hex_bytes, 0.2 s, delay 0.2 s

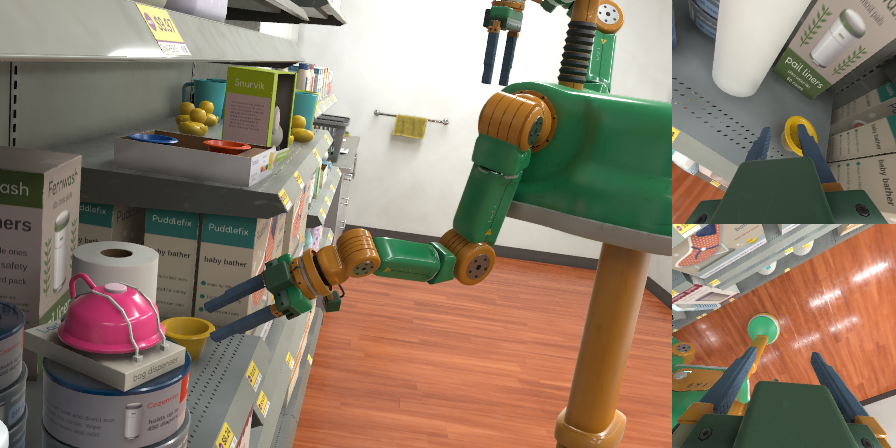R 328 3 1478, 0 100 0, 57 0 82, 80. L -124 389 971, -83 56 5, -35 -59 73, 38. Camera 478, 3 23 97, 99 -13 0

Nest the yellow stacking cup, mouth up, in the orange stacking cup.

800800800800800800000802809801800800800854
